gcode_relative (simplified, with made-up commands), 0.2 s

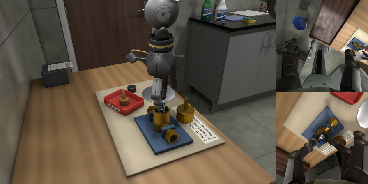R 426 -419 126, 0 1 -100, -89 -46 0, 34, tips 0 -27 145, 23 88 140, 0 25 147, -23 89 140. L 557 -11 392, 0 0 -100, 0 -100 0, 126, tips 0 76 145, 23 -74 147, 0 -74 147, -23 -74 147. Camera 794 -105 428, -58 -65 -50, -72 69 -5

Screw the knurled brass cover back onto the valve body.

T1 G91 G1 X-6.3 Y1.5 Z11.4 A-0.2 B0.3 C3.5 S55.7
T1 M100 (thumb) 0.0 -7.0 0.1
T1 M100 (index) 0.0 5.2 -4.6
T1 M100 (middle) 0.0 6.8 0.0
T1 M100 (ring) 0.0 4.6 -4.6
